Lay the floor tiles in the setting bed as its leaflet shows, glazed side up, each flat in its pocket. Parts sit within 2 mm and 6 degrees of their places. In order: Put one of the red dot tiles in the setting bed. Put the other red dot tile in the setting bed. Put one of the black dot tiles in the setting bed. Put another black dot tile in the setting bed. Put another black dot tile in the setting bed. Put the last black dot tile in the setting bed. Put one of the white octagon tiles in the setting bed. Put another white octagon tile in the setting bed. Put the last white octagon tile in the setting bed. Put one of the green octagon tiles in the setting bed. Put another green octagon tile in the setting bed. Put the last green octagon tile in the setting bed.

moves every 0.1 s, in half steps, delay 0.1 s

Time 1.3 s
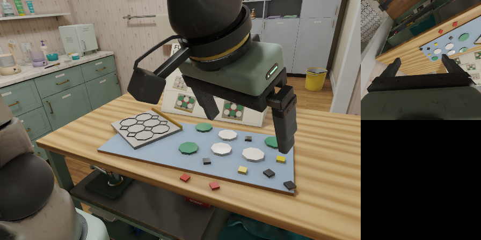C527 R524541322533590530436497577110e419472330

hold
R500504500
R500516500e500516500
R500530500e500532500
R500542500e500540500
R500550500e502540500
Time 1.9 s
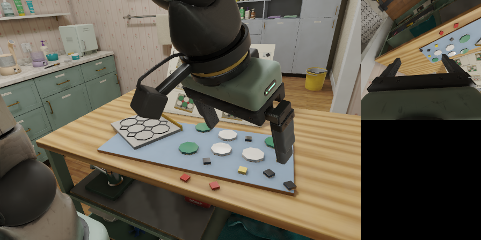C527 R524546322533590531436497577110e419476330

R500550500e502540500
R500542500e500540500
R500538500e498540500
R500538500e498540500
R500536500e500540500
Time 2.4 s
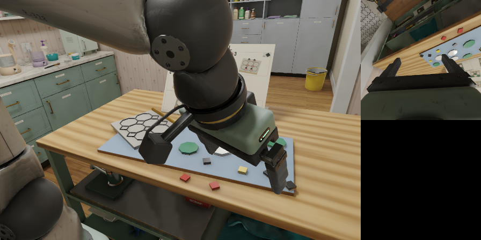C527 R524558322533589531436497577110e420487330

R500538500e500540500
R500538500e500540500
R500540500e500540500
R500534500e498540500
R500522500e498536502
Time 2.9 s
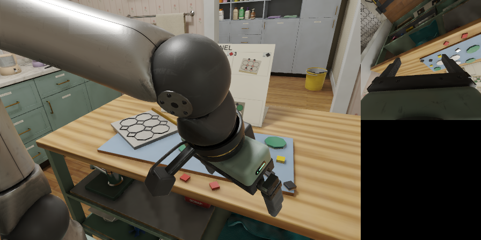C527 R524569322532590531436497577110e420498330

hold
hold
hold
hold
hold
R499508504496492497460
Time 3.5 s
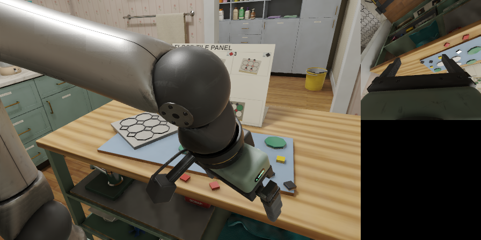C527 R524571322533589530436497577110e419502331

R499514508494482497460
R498516512491474495460
R498514514489470492460
R496510516487466492463
R496508516487466494500
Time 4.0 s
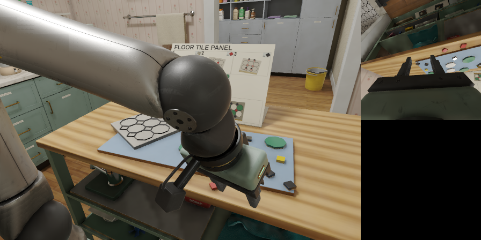C527 R523574325531590530423505564035e420502330

R498508516487466494500
R498508516487464492500
R498508516487464492500
R497508518487466492500
R497508518489466492500
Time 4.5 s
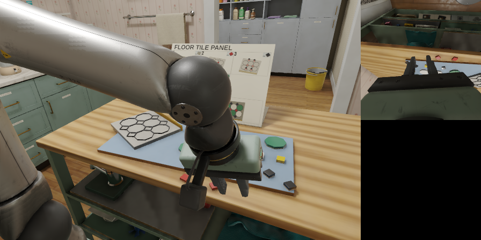C527 R522576329527592528407517533028e420502330

R498506516489466494500
R498506516487466494500
R497506518487466492500
R497506518487466492500
R498506516487466492500
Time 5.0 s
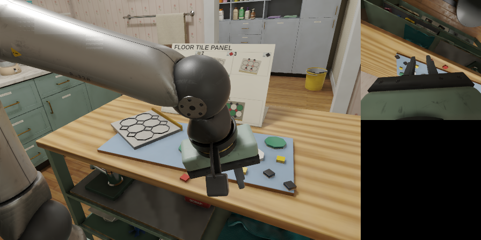C527 R522578334525593526403526499028e420502330

R497508518487466492500
R497506518489466492500
R497506518487466494500
R498506516487466494500
R497506518487466492500
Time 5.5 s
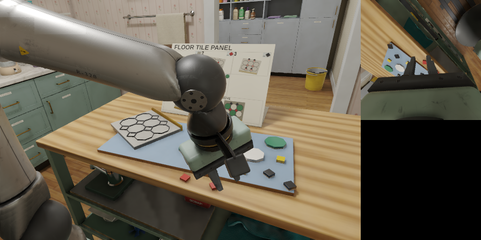C527 R521579338524595522412530465028e419502330

R497506518487466492500
R497506520489464492500
R497508518489464494500
R497508518487466494500
R497506518487466492500
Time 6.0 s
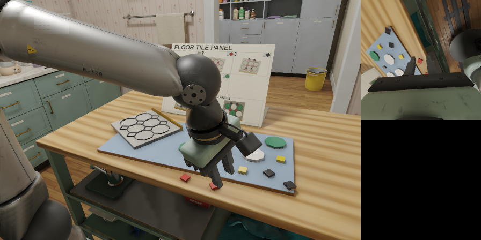C527 R520581343523595519431530434028e419502329

R497506518487466492500
R497508518487466492500
R497508520487466492500
R495508519487466492500
R497508520489466494500
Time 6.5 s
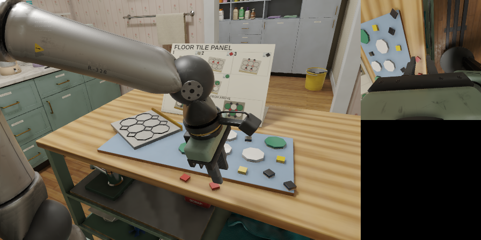C527 R519583349525596515459524412028e418502329

R497508518489466494500
R495510518487466492500
R495510519487466492500
R497510520487466492500
R497512520487466492500
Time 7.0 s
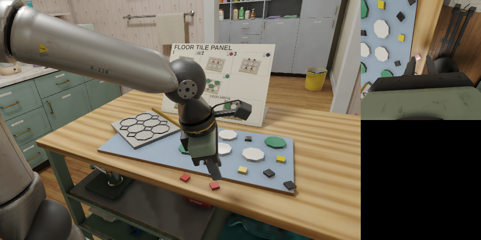C527 R518586354527596512491515401028e418503329

R495514518487466492500
R495516518489466494500
R496518516491472495500
R496518512493478495500
R497516508494486497500
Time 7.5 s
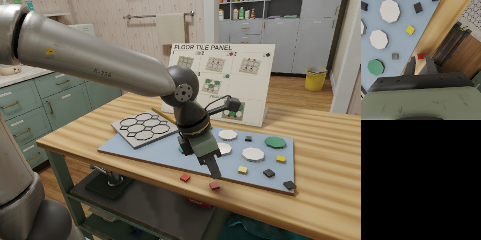C527 R517590359530595510523503403028e418502329

R499512504496492499500
hold
R500502500
hold
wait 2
R502524498502504498500
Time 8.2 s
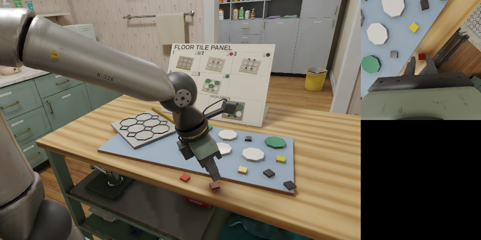C527 R517593360531595509530500405028e419502329

R504544499
R502538498500504500500
R500522500
R500512500
R500506500
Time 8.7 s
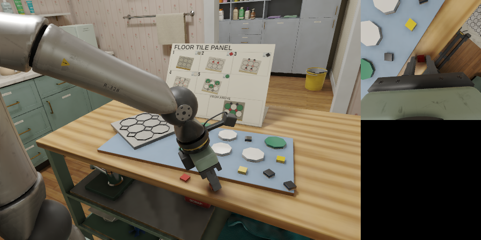C527 R517600360531595509527500404028e423502330

R500502500
hold
hold
R500500500500500500472
hold
hold
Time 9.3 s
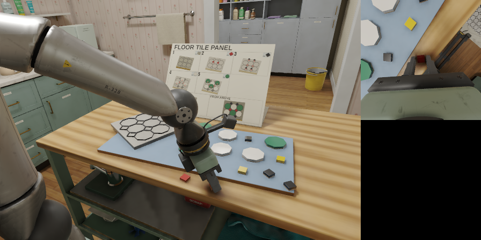C527 R517601360531595509527500404022e423502330

hold
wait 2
R500488500
R500476502500498500500
R493464509500496500500
R485456522500492500500e468502499
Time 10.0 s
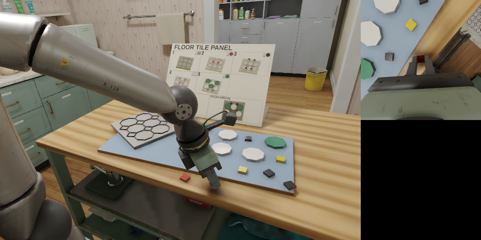C527 R517598360531594509528500404019e422502329

R467454546500482500500
R452460568500474500500
R442468580500468500500
R441476584500466500500
R441484586502466500500
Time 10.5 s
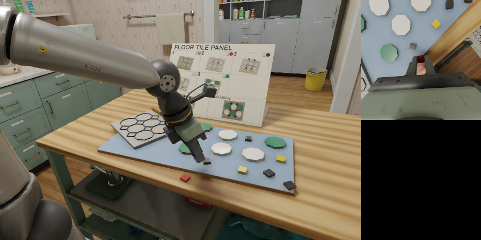C527 R507587374530594515545500411019e412503328

R439488586502468502500
R439492586500466502500
R439494586500466500500
R439498586502466500500
R439498586502466500500
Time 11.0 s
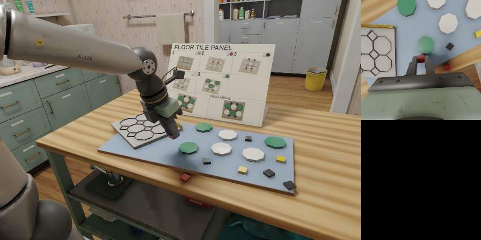C527 R490584397523594523571500430019e412503326

R439502586500466500500
R439504584500466500500
R439506586500466500500
R439506584502468500500
R439510584502468502500
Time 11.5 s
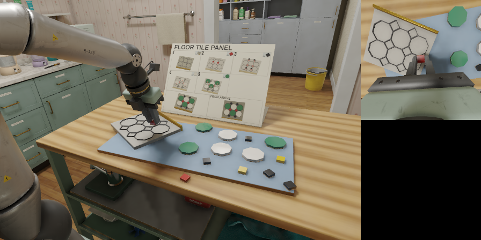C527 R473585421515595529590499456019e419503330

R441514582500468502500
R449518569500472500500
R462518551502480500500
R477516531502488500500
R490512515
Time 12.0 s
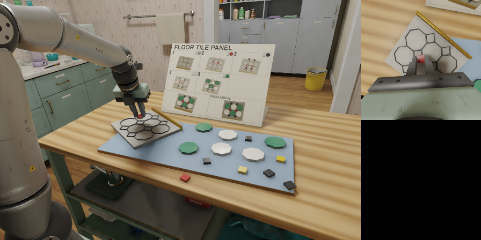C527 R459589440506595532598500481019e430503340

R495506503500498500500
hold
hold
hold
hold
R502512498
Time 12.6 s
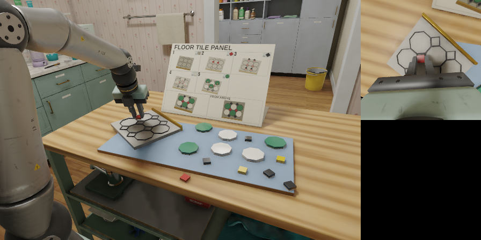C527 R457590442505594532599500484019e431503342

R502524498
R502522500
R500512500
R500506500
R500504500500500500510
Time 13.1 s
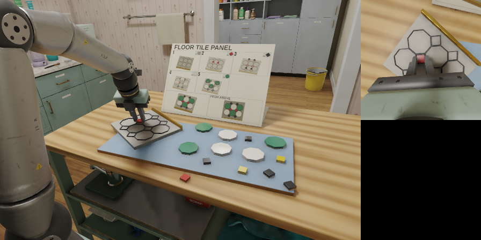C527 R458594442505595532599500484019e432504343

R500502500500500500506
hold
hold
hold
hold
R500490500
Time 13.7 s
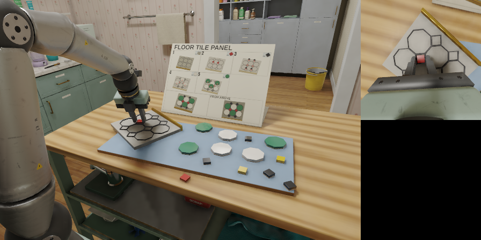C527 R458595442505595532599500484025e433504343

R503478496500500500507
R511470481500504500500
R522470463500508500500
R536476437500514500500
R549482416500520500500
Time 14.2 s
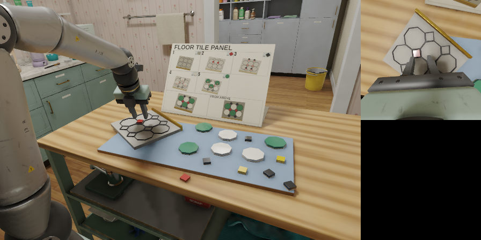C527 R461589436506594532598500479032e428503339

R552486407500522500500
R555492405500522500500e445502463
R555496405498520500500e450504472
R555498405498520500500
R555502403498522500500
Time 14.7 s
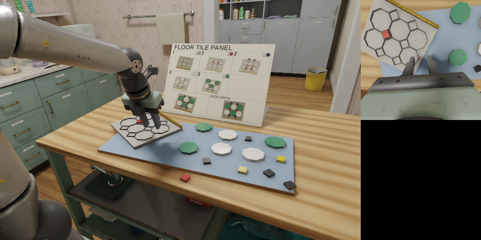C527 R476586411513594530592500460032e414503327

R555504403498522500500
R555506405500520500500
R555510405500520500500
R555516405498522500500
R554520409498522500500
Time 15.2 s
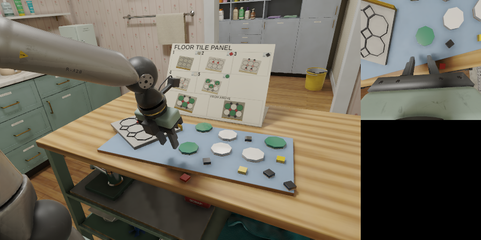C527 R491588384518594527582501443032e407504323

R543524426498516500500
R531528444498512500500
R519524468498508500500
R508516487
R502508498
